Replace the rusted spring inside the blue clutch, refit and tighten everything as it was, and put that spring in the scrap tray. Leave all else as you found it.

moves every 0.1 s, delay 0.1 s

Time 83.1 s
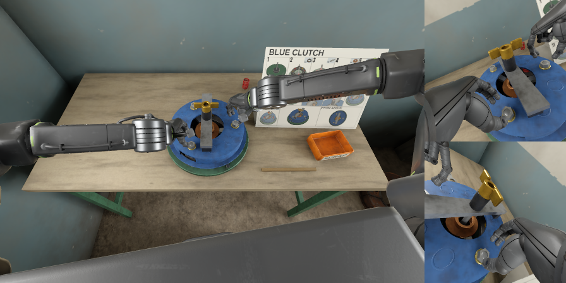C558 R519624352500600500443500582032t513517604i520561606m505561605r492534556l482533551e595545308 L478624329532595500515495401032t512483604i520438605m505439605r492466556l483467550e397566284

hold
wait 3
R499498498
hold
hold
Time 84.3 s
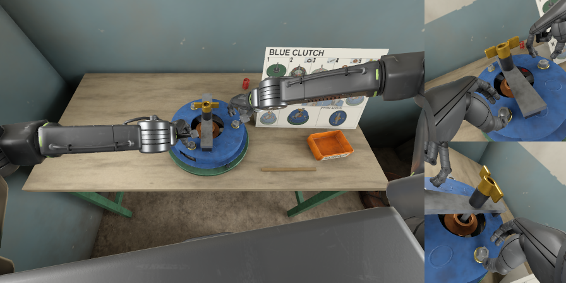C558 R523627354500600500443500582032t513517604i520561606m505561605r492534556l482533551e597547307 L483627330532595500516494401032t512483604i520438605m505439605r492466556l483467550e402570287

R505510480 L497510479e496506494
R489503477 L481504483
R476500477 L469502488
R467500478i502495499 L463503494m498508499
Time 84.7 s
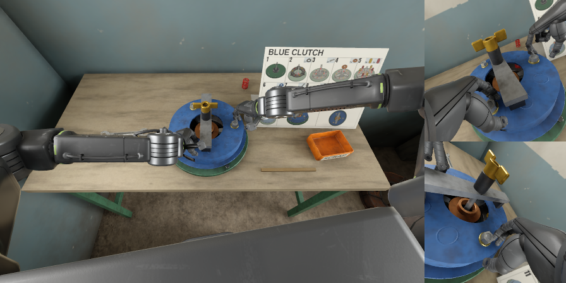C559 R524631349500600501443500582036t513517604i517569606m505561605r492534556l482533551e597551305 L482630324532595501515496401036t512483604i520438605m509430606r492466556l483467550e397571283

R464501495i503488499 L467503509m496513498
R469501513i501489499 L482503525i498509500m497510498e500492503
R497500532i500498500m501494499 L513500531i499505500m499502500e522497521
R526500537i500501500m500499499 L539500523i500501500m500498500e536503529
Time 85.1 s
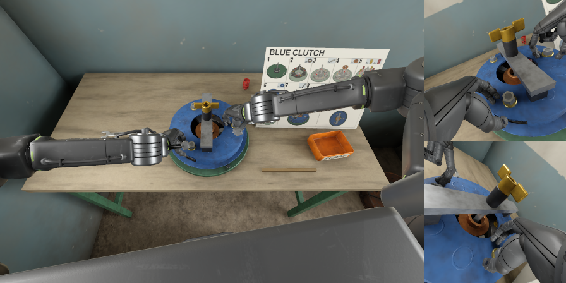C558 R515631350501600500442500582031t513516604i520559605m505562605r492534556l482533551e593552311 L475632329532595500516495401031t512483604i520439606m505441605r492466556l483467550e398569284

R540500516 L543499497e530509521
R536498489t495503500m500501500 L526497474t503498500e514508507
R507498468t492508499 L492497469t506494500e486502488
R475498463t498503500 L462498477t502498500e467494474
